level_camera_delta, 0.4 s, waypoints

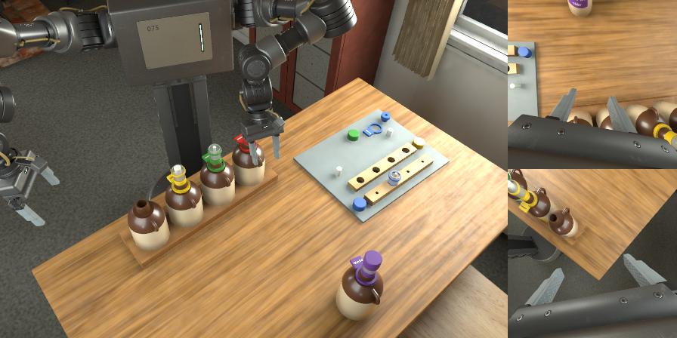R -493 844 625, 26 97 0, 1 0 -100, 110. L 37 951 860, 13 94 -33, -93 0 -38, 57. Base. Camera 1234, 0 76 65, 100 0 0

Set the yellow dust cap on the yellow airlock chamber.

R500500500500500500500 L648533537503461502500 B500500500
